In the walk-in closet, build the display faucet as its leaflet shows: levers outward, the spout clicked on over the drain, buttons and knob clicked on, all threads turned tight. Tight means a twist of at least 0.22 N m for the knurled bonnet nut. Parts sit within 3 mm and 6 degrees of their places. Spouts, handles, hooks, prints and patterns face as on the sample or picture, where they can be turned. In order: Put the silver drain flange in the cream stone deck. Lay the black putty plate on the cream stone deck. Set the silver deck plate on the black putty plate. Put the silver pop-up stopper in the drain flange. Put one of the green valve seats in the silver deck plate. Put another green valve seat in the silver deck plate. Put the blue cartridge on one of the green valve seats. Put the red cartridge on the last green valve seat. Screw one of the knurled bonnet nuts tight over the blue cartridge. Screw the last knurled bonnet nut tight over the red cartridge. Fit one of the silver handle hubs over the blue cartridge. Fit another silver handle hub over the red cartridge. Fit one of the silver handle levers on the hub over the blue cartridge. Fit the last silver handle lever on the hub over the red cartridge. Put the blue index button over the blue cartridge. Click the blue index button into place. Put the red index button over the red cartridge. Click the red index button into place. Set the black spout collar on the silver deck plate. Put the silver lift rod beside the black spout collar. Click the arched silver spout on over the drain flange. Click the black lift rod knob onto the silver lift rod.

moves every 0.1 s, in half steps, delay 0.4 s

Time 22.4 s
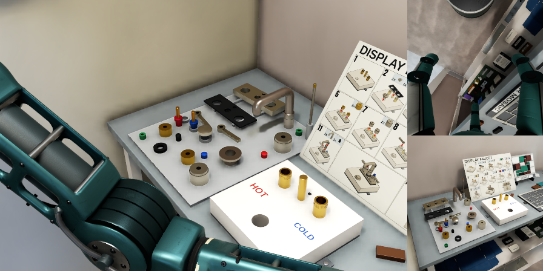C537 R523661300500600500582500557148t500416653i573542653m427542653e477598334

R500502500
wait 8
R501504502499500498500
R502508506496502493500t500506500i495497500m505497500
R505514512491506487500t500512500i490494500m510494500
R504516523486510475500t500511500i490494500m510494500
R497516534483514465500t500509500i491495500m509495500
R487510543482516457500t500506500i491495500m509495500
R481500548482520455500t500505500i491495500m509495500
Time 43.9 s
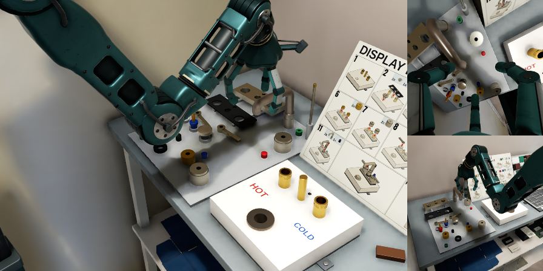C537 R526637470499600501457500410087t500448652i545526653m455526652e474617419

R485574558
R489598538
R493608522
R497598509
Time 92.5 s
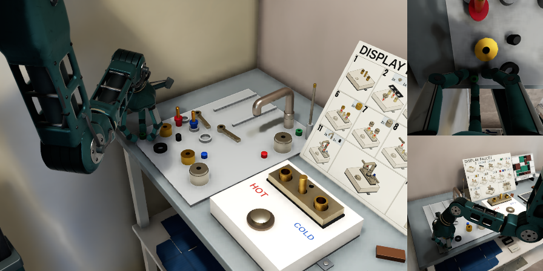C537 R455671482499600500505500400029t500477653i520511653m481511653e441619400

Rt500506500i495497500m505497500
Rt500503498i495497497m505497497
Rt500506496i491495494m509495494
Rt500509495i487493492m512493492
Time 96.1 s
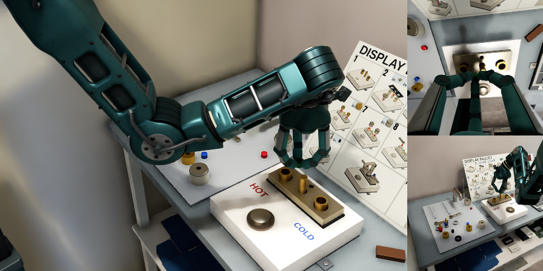C537 R544642414500600502496502400012t500486652i513507653m488507652e481608395

Rm511495494
Rm511495494
Rm511495494
R500504500i488492493m511495494
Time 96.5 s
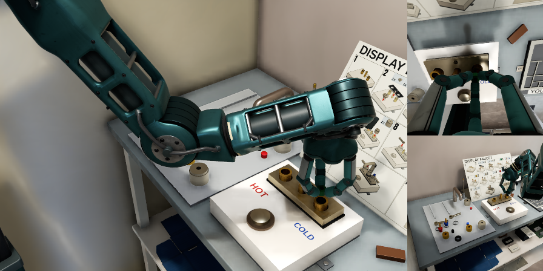C537 R551648402500600502494502400012t500486652i513507652m488507653e485605390

Rm511495494
Ri488492493m511495494
Ri488492493m511495494
Ri488492493m511495494
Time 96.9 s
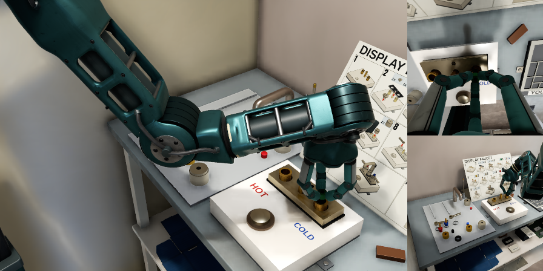C537 R551649402501600501494502400012t500486652i513507652m488507652e485606390

R500504500i488492493m511495494
R502508499i488492493m511495494
R502512499i488492493m511495494
R500512500i488492493m511495494
R500512500i488492493m511495495
R500512500i488492493m511495495
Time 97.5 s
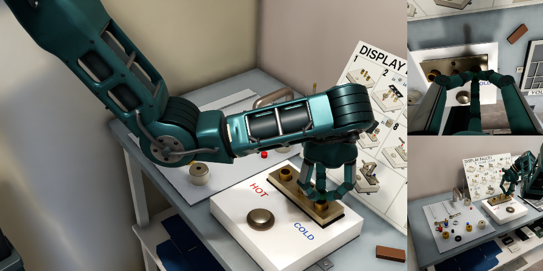C537 R551650402501600501494501400012t500486652i513507652m488507652e485606390

R500510500i488492493m511495494
R500508500i488492493m511495494
Ri488492493m511495495
Ri488492493m511495495
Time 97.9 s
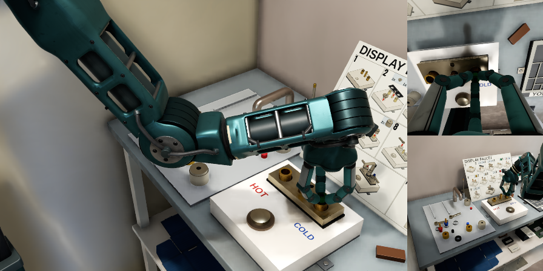C537 R551652402501600501494502400012t500486652i513507652m488507652e485606390

Rt500506498i491494495m508496496
R500504500t500502500i497498499m503499499
R500502500t500499500i501500500m499500500
Rt500499499i501501500m499501500
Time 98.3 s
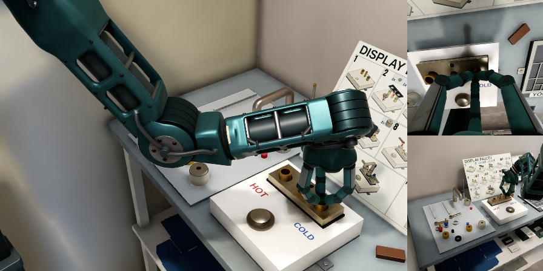C537 R551652402501600501494501400012t500486652i513507652m488507652e485606390

R500502500t500498499i501501499m498501500
Rt500498500i502501500m498501500
Rt500496500i503502500m497502500
Rm497502500
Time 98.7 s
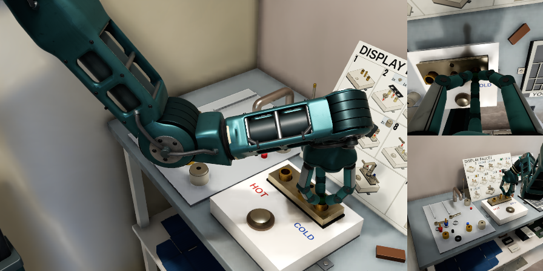C537 R551652402501600501494501400013t500485653i514508653m488507652e485606390

hold
R501500502t500499500
R502494503498494497500
R503488508496486493500t500497501i502501500m497502500
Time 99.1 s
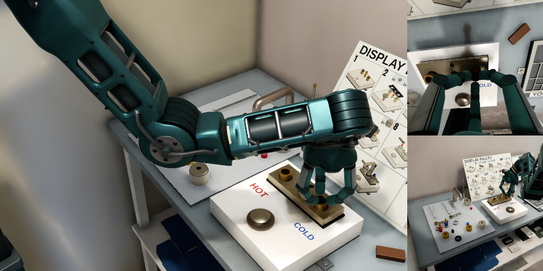C537 R551652402501600501494501400019t500482652i516509653m485509653e485606390

R508486519488468482500t500491501i507504500m492504500
R512486533481450472500t500486500i512507500m488507500
R514486543478440467500t500483500i515509500m485508500
R513486546478438467500t500483500i516509500m484509500
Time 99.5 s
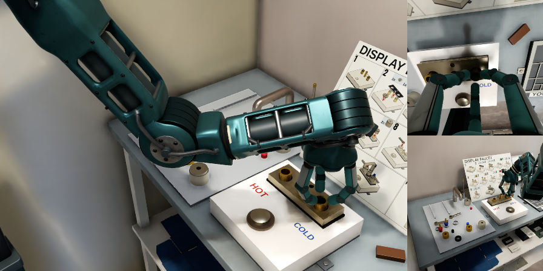C537 R551651402501600501496501400023t500480652i518510653m483510652e485606390

R515486548478436466500t500483500i516509500m484509500
R516486550478436466500t500483500i516509500m484509500
R514488551478436469500t500482500i516509500m484509500
R512488552478436469500t500482500i516509500m484510500
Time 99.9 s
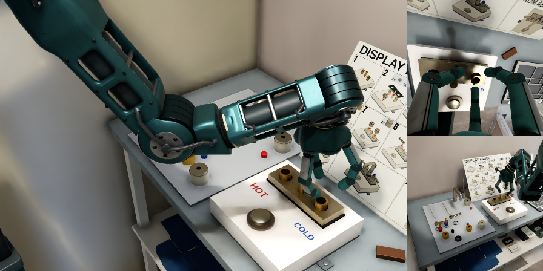C537 R554648407520598493525488404049t500466653i528516653m472516653e483607395

R511488553478436469500t500482499i516509499m484510499
R508488552476436470500t500482499i516509499m484509499
R506488549474436471500t500485500i516509499m484509499
R505490544472436475500t500491501m489506500
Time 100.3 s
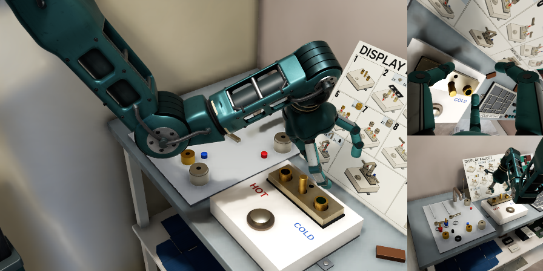C537 R558644417545589493558465427093t500444653i547527653m453527653e480609400

R503492541470434476500t500494500
R502496539468434480500
R500498536467436483500
R496500534465436487500
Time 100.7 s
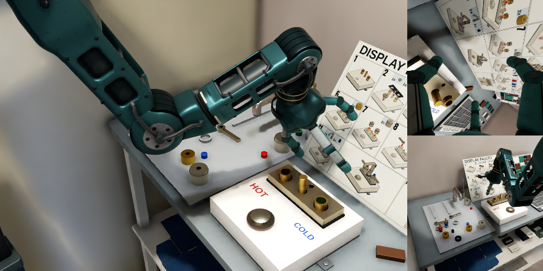C537 R560641428564577504573441466139t500421652i567539653m433539652e476610404

R490504533464436492500
R485506531463434495500
R482508531463436498500
R477510531461436499500
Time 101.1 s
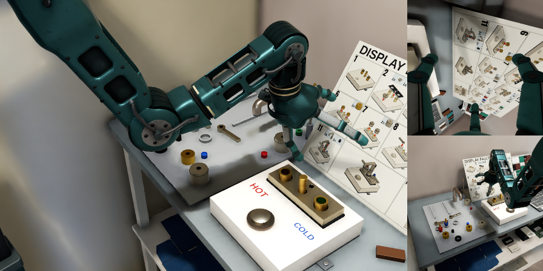C537 R561639436569570519568428515148t500415652i573542652m427542652e475610407

R471512533460436505500
R468512531459438507500
R465512530461438509500
R464512528459438510500
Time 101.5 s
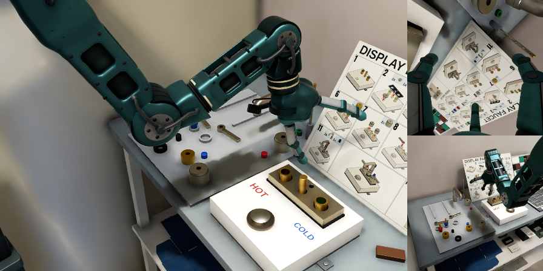C537 R558640443561573531548435559148t500415652i573542652m427542652e475610410

R464508528458440513500
R465504527458442516500
R470500527455444520500
R478494529454446521500
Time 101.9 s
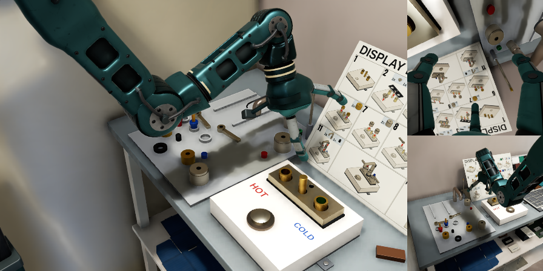C537 R551642449543585532516458590148t500415652i573542652m427542652e475609415

R491484530456452524500
R502478529460460523500
R511474524470474520500
R512478514480486513500
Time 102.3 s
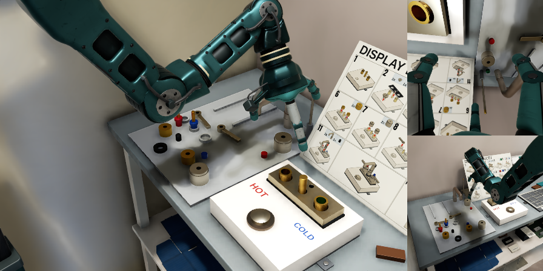C537 R543643454522596518479487597148t500415652i573542652m427542652e476605423

R507488507490494507500
hold
R500502500
R500502500502500499500
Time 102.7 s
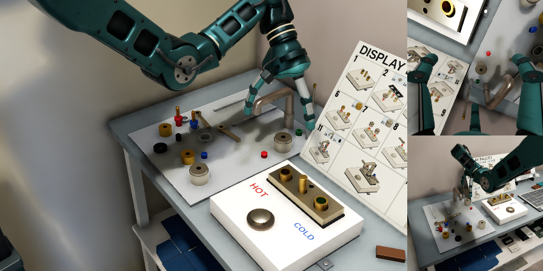C537 R542639459505600494453508588148t500415652i573542652m427542652e483596434

hold
hold
hold
R500510500e503506501
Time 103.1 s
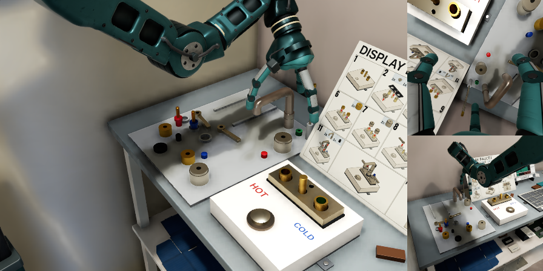C537 R543637460502599489450510586148t500415652i573542652m427542652e485592437

R500524500e501520502
R500542500e500536500
R500554500e500544500
R500558500e500546500
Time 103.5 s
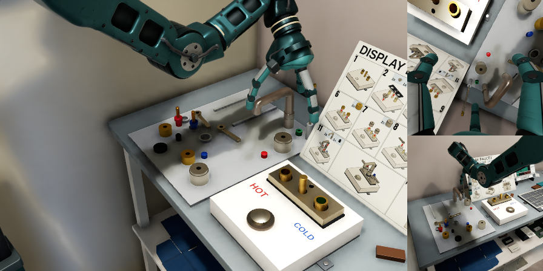C537 R543637460502599490450510586148t500415652i573542652m427542652e485593437

R502552499e501544502
R500546500e503542501
R500542500e501542502
R500546500e501542502
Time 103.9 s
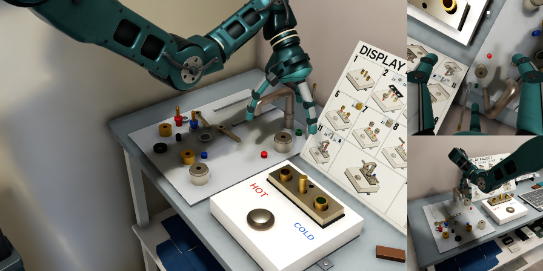C537 R543646460502599490450510586148t500415652i573542652m427542652e485599437

R500544500e501542502
R500544500e501542502
R501536502e501540502
R500524500e504530502
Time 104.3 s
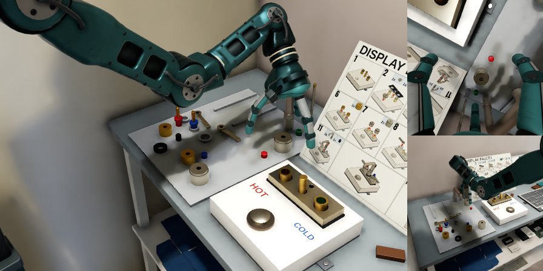C537 R543655460502599490450510586148t500415652i573542652m427542652e485608437

hold
hold
hold
hold
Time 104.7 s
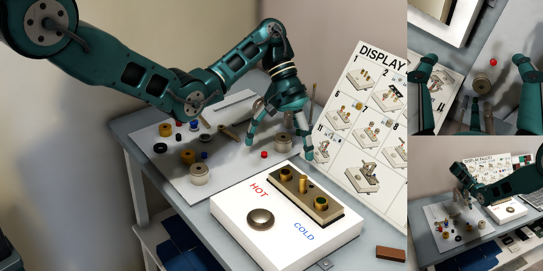C537 R543663460502599490450510586148t500415652i573542652m427542652e485617437

hold
R508506509
R515508519
R520508527
R520512527
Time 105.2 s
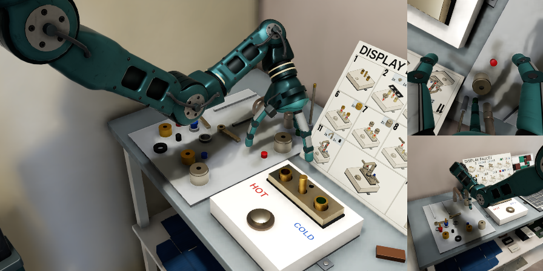C537 R543663460502599490450510586148t500415652i573542652m427542652e485619437

R518516524
R515522519
R509526513
R504528507
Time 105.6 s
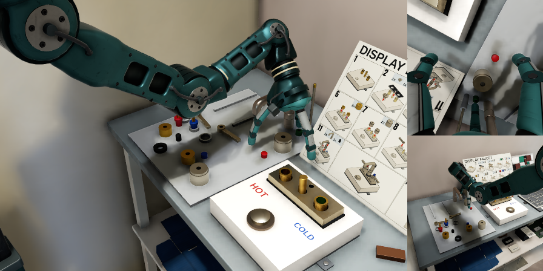C537 R546664463502599490450510586148t500415652i573542652m427542652e487615439

R501520502
hold
hold
hold
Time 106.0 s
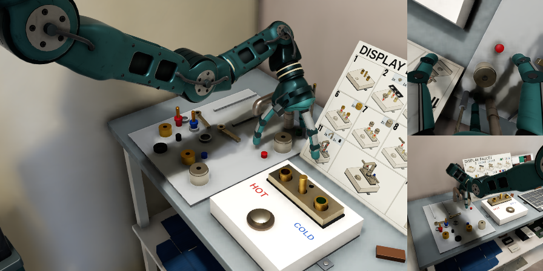C537 R549668467502599490450510586148t500415652i573542652m427542652e491609443

hold
R495502496
R492502491
R490504488
R491502487
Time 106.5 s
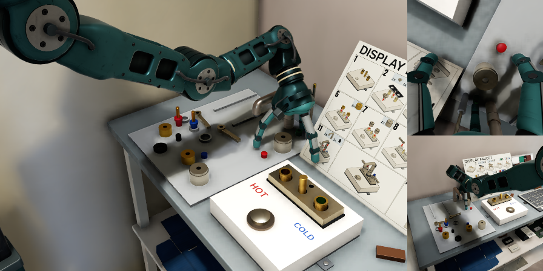C537 R549670467502599490450510586148t500415652i573542652m427542652e491609443

R490504488499500503500
R491502489
hold
hold
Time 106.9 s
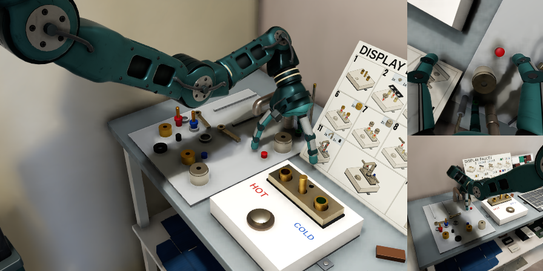C537 R547670465502599490450510586148t500415652i573542652m427542652e489612441

hold
hold
hold
hold
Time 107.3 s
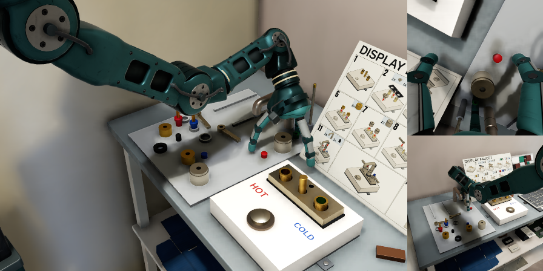C537 R545670463501599490450509586148t500415652i573542652m427542652e488615439

R497502495
R493502490499500498500
R492504488
R492504491
R492502491502500499500
R492500491
R497494495
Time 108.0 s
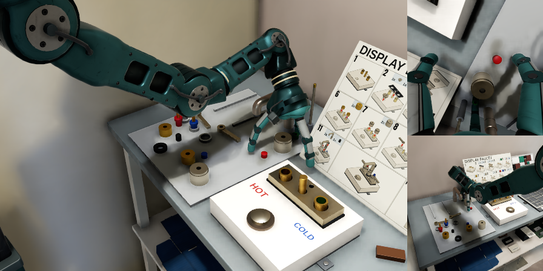C537 R545670463501599490450510586148t500415652i573542652m427542652e487616439

R503486501
R505482504
R503482505t500504500i497498500m502499500
R503486505502502499500t500510500i492495500m507496500
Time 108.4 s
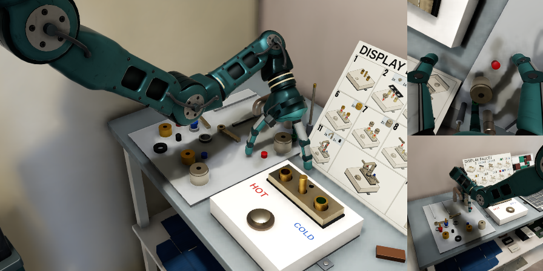C537 R543670461502599490450510586148t500415652i573542652m427542652e485619437

R503490505503502498500t500513500i489494500m510494500
R503494505504502499500t500510500i489494500m510494500
R503498505504502499500t500507500i490494500m509495500
R504498507506504498500t500505500i489494500m510494500
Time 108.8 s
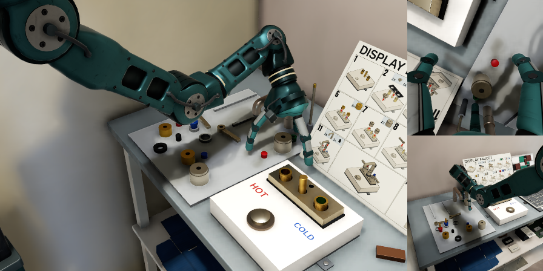C537 R544666461502599490450510586148t500416652i572542652m428542653e485618437

R503496505506504498500t500505500i489494500m510494500
R503496505504502499500t500506500i489494500m510494500
R502496503504502499500t500507500i489494500m510494500
R502496503506504501500t500508500i489494500m510494500
